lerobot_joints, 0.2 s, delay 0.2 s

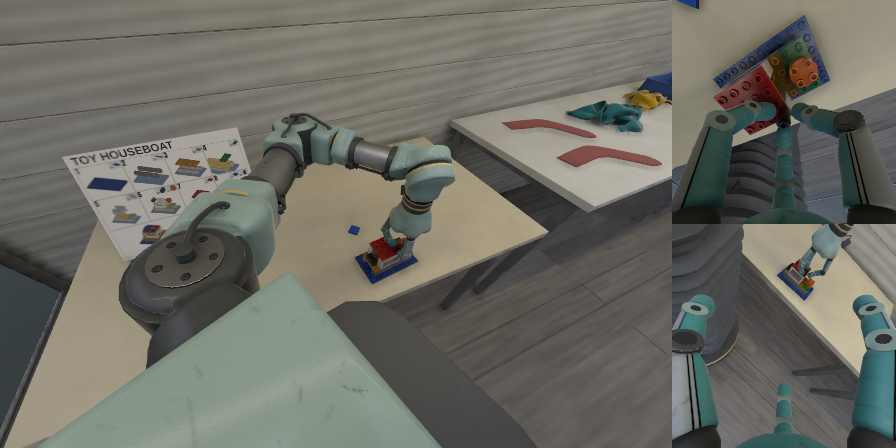R joints 48 58 -22 118 -89 100 -156, 385 -188 275, -4 83 -56, 100 3 -2, 142, tips 0 -82 147, 71 41 147, -71 41 147. L joints 81 46 -84 119 -134 113 21, 428 202 94, 0 1 -100, 96 -26 0, 20, tips 0 18 146, 16 -9 145, -16 -9 145. Torso joints 279. Base. Camera 77 58 572, 44 49 -75, 75 -67 0
{"right_j1.pos": 47.9, "right_j2.pos": 58.3, "right_j3.pos": -21.7, "right_j4.pos": 118.0, "right_j5.pos": -89.1, "right_j6.pos": 100.1, "right_j7.pos": -156.3, "right_grip.pos": 100, "right_thumb_x.pos": 0.0, "right_thumb_y.pos": -81.8, "right_thumb_z.pos": 146.7, "right_index_x.pos": 70.7, "right_index_y.pos": 40.8, "right_index_z.pos": 146.7, "right_middle_x.pos": -70.7, "right_middle_y.pos": 40.8, "right_middle_z.pos": 146.7, "left_j1.pos": 81.0, "left_j2.pos": 45.8, "left_j3.pos": -84.2, "left_j4.pos": 119.4, "left_j5.pos": -133.6, "left_j6.pos": 113.4, "left_j7.pos": 20.5, "left_grip.pos": 14, "left_thumb_x.pos": 0.0, "left_thumb_y.pos": 17.6, "left_thumb_z.pos": 145.8, "left_index_x.pos": 15.9, "left_index_y.pos": -9.1, "left_index_z.pos": 145.2, "left_middle_x.pos": -16.2, "left_middle_y.pos": -9.2, "left_middle_z.pos": 145.4, "t1.pos": 278.9, "forward.pos": 0.0, "left.pos": 0.0, "turn_left.pos": 0.0}

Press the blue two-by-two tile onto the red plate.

{"right_j1.pos": 47.9, "right_j2.pos": 58.3, "right_j3.pos": -21.7, "right_j4.pos": 118.0, "right_j5.pos": -89.1, "right_j6.pos": 100.1, "right_j7.pos": -156.4, "right_grip.pos": 100, "right_thumb_x.pos": 0.0, "right_thumb_y.pos": -81.8, "right_thumb_z.pos": 146.7, "right_index_x.pos": 70.7, "right_index_y.pos": 40.8, "right_index_z.pos": 146.8, "right_middle_x.pos": -70.7, "right_middle_y.pos": 40.8, "right_middle_z.pos": 146.8, "left_j1.pos": 84.6, "left_j2.pos": 45.9, "left_j3.pos": -83.2, "left_j4.pos": 119.7, "left_j5.pos": -131.2, "left_j6.pos": 116.1, "left_j7.pos": 19.5, "left_grip.pos": 16, "left_thumb_x.pos": 0.0, "left_thumb_y.pos": 18.9, "left_thumb_z.pos": 146.5, "left_index_x.pos": 17.0, "left_index_y.pos": -10.1, "left_index_z.pos": 146.2, "left_middle_x.pos": -17.2, "left_middle_y.pos": -10.3, "left_middle_z.pos": 146.4, "t1.pos": 278.9, "forward.pos": 0.0, "left.pos": -0.1, "turn_left.pos": 0.0}
